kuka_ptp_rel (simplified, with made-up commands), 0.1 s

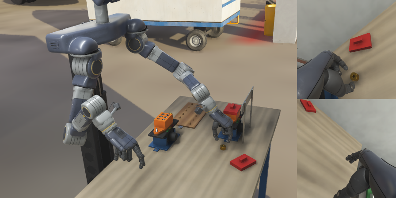R joints 94 26 -54 116 42 -95 -20, 374 -403 1007, 0 0 -100, 100 0 0, 95, tips 15 -8 124, 23 102 126, 6 102 126, -10 40 66, -21 39 59. L joints 15 54 -77 69 22 -66 57, 602 34 903, -1 0 -100, -100 1 1, 22, tips 15 -21 124, 15 -73 126, 7 -43 74, -10 -40 66, -22 -39 60. Torso joints 666. Base. Camera 930 -1193 1668, -46 80 -40, 88 47 -7

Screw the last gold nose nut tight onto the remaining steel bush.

R: PTP_REL {A1 -0.02, A2 0.02, A3 0.00, A4 -0.05, A5 0.00, A6 0.03, A7 -0.01}
L: PTP_REL {A1 -0.12, A2 -0.03, A3 0.01, A4 -0.37, A5 -0.01, A6 0.29, A7 -0.04}
L: GRIP(22.7)
